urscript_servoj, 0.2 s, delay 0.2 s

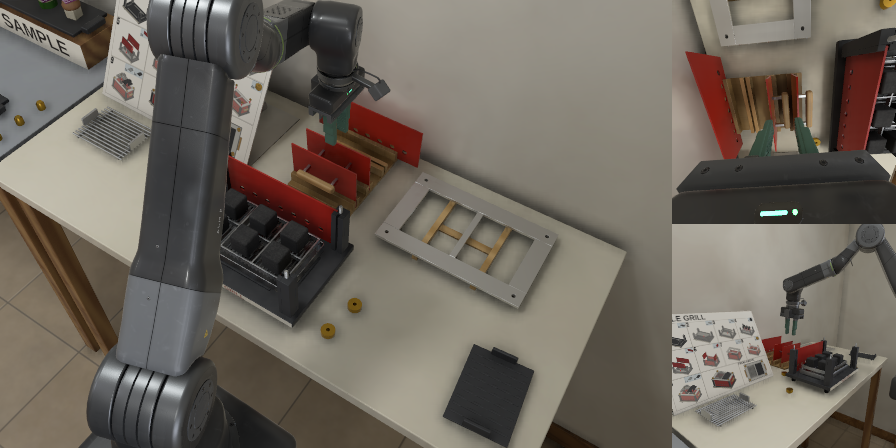R joints -18 47 67 0 65 -72, 648 123 164, 2 0 -100, -100 -1 -2, 30. Torso joints 533. Base. Camera -95 -343 984, 53 33 -78, 55 -84 2
servoj([-0.3159, 0.8255, 1.1678, -0.0052, 1.1264, -1.2595])
rq_move(186)
set_torso([0.533])
set_base([0.000, 0.000, 0.0000])

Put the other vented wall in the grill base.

servoj([-0.2660, 1.0251, 0.8078, -0.0076, 1.2683, -1.3008])
set_base([0.000, 0.000, -0.0001])
